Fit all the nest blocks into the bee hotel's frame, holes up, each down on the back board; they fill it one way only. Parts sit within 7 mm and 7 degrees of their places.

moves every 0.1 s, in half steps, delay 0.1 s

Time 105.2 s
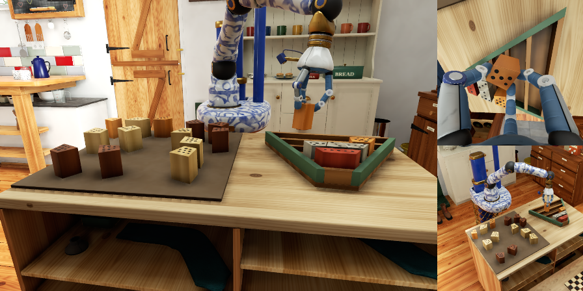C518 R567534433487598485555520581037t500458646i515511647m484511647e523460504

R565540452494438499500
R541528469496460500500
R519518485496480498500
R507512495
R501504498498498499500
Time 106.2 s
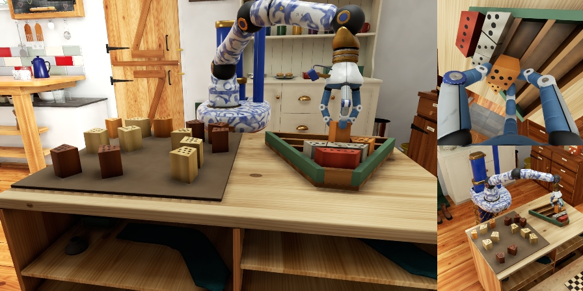C518 R577542425494598479525522594037t500458646i515511647m484511647e528470499

R507502499499498502500
R507504499501498503500
R504504500
R500506500
R500508500
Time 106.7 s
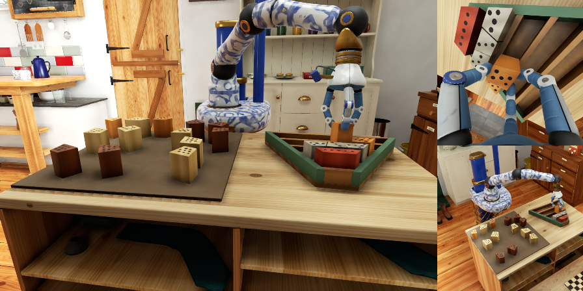C518 R579543425493598479523522595037t500458646i515511647m484511647e530471499

R501508503
R502506505
R500504504
R500504500501498498500
R501506498505498498500
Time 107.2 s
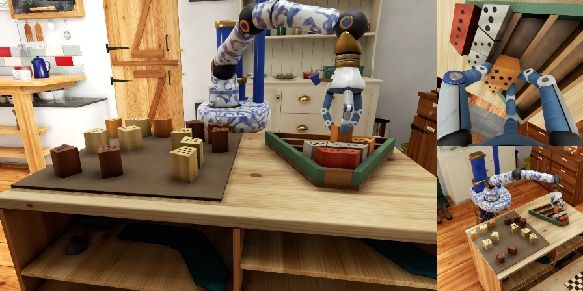C518 R579545426494598480523521595037t500458646i515511647m484511647e529471498

R500506496508500497500
R499508493510500498500
R497510492510500498500
R499508493508500497500
R499508493508500497500
